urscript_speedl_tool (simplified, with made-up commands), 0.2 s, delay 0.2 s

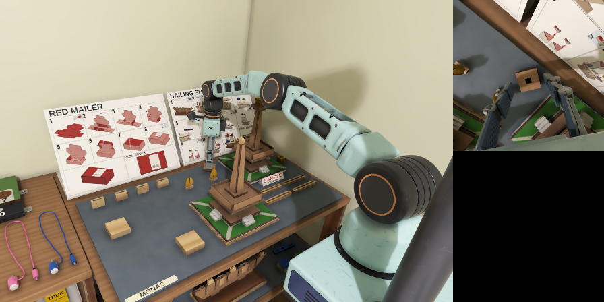R -19 614 1053, 0 100 0, 1 0 100, 64. Base. Camera 674, 4 48 88, 100 -8 0

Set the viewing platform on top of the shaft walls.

speedl(in_tool([-0.001, 0.000, 0.041, 0.00, 0.00, 0.00]), a=5)
rq_move(136)
set_base([0.000, 0.000, 0.00])
